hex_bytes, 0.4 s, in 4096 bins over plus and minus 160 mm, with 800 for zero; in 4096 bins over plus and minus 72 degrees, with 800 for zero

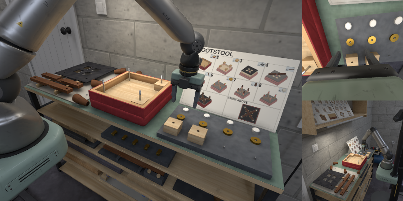R 137 343 580, 0 100 1, 87 0 -49, 76. Base. Camera 457, 1 51 86, 100 -2 0

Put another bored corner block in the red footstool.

530B4886E8008008004F4800800800
